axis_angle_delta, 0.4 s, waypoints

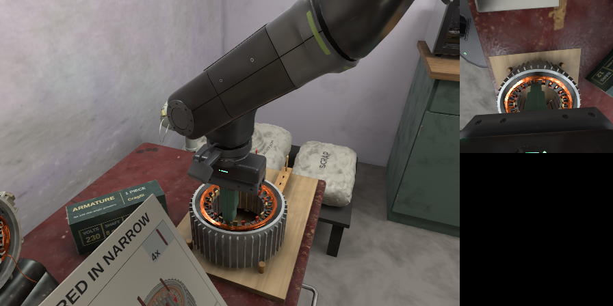R 488 60 106, 1 0 -100, 85 52 1, 0. Camera 143 311 495, 69 -50 -52, -59 -81 -1

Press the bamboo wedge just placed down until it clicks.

position: 0.4 -1.0 1.3; rotation: -0.01 0.09 -1.00 2.5; gripper: 1.8
